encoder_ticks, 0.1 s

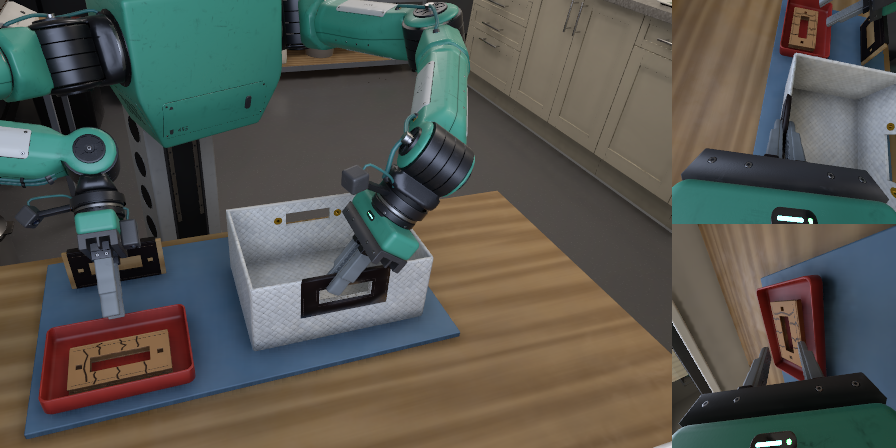R joints 110 75 -121 139 -144 78 4, 516 -371 76, 69 -25 -68, -64 24 -73, 40. L joints 100 3 -106 55 -41 68 -70, 679 -128 111, -21 -53 -82, -93 36 0, 5. Torso joints 542. Camera 1080 -487 590, -61 54 -58, 63 77 5
3299,2897,676,3628,414,2932,2098,40,3180,2086,846,2678,1584,2823,1255,5,542

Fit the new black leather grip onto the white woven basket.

3358,2902,724,3614,640,2961,2014,40,3180,2086,845,2678,1583,2823,1256,0,542
